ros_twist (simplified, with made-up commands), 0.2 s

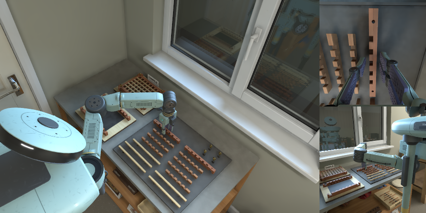R 737 143 40, 0 0 -100, 99 14 0, 32. Base. Camera 141 -542 1250, 41 52 -75, 81 -58 4

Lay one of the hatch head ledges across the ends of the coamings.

twist: {linear: {x: 0.000, y: -0.001, z: -0.002}, angular: {x: 0.00, y: 0.00, z: 0.00}}
gripper: {position: 0.000}
cmd_vel: {linear: {x: 0.000, y: 0.000}, angular: {z: 0.00}}
